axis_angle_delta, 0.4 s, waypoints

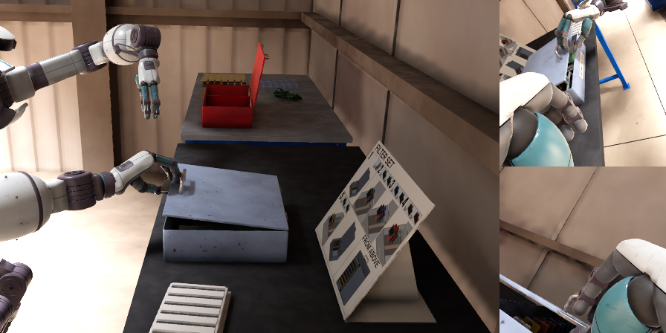R 719 -258 985, 66 46 -59, 54 27 80, 16, tips 22 40 154, 30 76 154, 6 76 154. L 610 185 1071, -1 0 -100, -32 95 0, 69, tips 21 -13 153, 30 -103 154, 6 -103 154. Base. Camera 868 -1657 1535, 5 94 -34, 100 -4 3

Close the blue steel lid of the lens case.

right position: -0.2 0.1 -1.0; rotation: 0.08 -1.00 -0.05 1.9; gripper: 1.3; thumb: 0.0 0.3 0.0; index: 0.0 0.0 0.0; middle: 0.0 0.0 0.0
left position: 0.0 0.0 0.0; gripper: 7.0; thumb: 0.0 0.0 0.0; index: 0.0 0.0 0.0; middle: 0.0 0.0 0.0
base: 0.0 0.0 0.0
